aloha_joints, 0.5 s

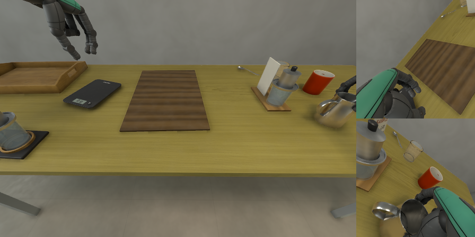R joints 107 75 -78 63 86 -61 -1, 628 -593 248, 0 0 -100, 98 -18 0, 65, tips 15 7 125, 25 88 125, 6 86 125, -10 40 61, -21 39 55. L joints 125 58 -74 96 90 -83 20, 599 235 420, 1 -1 -100, -94 34 -1, 27, tips 15 -25 125, 23 -68 126, 6 -67 126, -10 -40 66, -22 -39 59. Torso joints 102. Base. Head 0 24. Camera 237 0 530, 73 0 -68, 0 -100 0
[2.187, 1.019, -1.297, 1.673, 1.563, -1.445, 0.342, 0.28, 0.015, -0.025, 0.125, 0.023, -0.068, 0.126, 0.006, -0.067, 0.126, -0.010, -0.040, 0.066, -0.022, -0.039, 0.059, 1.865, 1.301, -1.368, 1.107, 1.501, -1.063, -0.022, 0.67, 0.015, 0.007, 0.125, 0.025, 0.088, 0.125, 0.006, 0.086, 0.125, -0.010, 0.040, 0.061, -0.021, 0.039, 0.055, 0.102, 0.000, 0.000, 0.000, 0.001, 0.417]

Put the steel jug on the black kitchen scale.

[2.187, 1.020, -1.297, 1.674, 1.563, -1.445, 0.342, 0.29, 0.015, -0.025, 0.125, 0.023, -0.069, 0.126, 0.006, -0.067, 0.126, -0.010, -0.040, 0.065, -0.021, -0.039, 0.059, 1.920, 1.282, -1.331, 1.079, 1.475, -1.146, -0.036, 0.52, 0.017, 0.036, 0.121, 0.023, 0.071, 0.124, 0.006, 0.072, 0.123, -0.010, 0.041, 0.057, -0.021, 0.039, 0.053, 0.102, 0.000, 0.000, 0.000, 0.000, 0.417]
